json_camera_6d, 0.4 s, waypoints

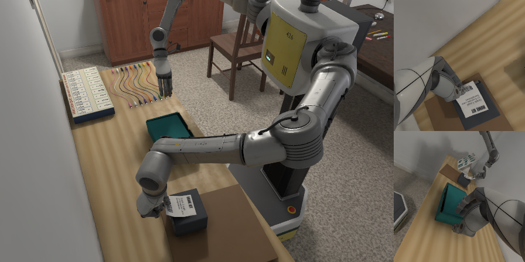R -133 -180 1273, -1 81 59, 18 58 -79, 29, tips 15 28 134, 24 73 136, 7 73 135, -11 74 131. L -102 231 885, 46 38 80, 79 -58 -18, 0, tips 17 -42 133, 18 -53 134, 7 -48 68, -11 -45 61. Base. Camera 911, 3 -72 -69
{"right": {"position": [-0.133, -0.180, 1.273], "rotation": [0.984, -0.100, 0.150, 0.180, 0.580, -0.795], "gripper": 0.029, "thumb": [0.015, 0.028, 0.134], "index": [0.024, 0.073, 0.136], "middle": [0.007, 0.073, 0.135], "ring": [-0.011, 0.074, 0.131]}, "left": {"position": [-0.102, 0.231, 0.885], "rotation": [-0.394, -0.719, 0.572, 0.793, -0.581, -0.184], "gripper": 0.000, "thumb": [0.017, -0.042, 0.133], "index": [0.018, -0.053, 0.134], "middle": [0.007, -0.048, 0.068], "ring": [-0.011, -0.045, 0.061]}, "base": [0.000, 0.000, 0.000]}

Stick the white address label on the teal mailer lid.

{"right": {"position": [-0.133, -0.181, 1.273], "rotation": [0.984, -0.100, 0.150, 0.180, 0.580, -0.795], "gripper": 0.030, "thumb": [0.015, 0.028, 0.134], "index": [0.024, 0.074, 0.136], "middle": [0.007, 0.074, 0.136], "ring": [-0.011, 0.074, 0.131]}, "left": {"position": [-0.097, 0.177, 0.845], "rotation": [-0.393, -0.721, 0.571, 0.793, -0.581, -0.186], "gripper": 0.000, "thumb": [0.018, -0.055, 0.128], "index": [0.020, -0.042, 0.129], "middle": [0.007, -0.048, 0.068], "ring": [-0.011, -0.047, 0.060]}, "base": [0.000, 0.000, 0.000]}
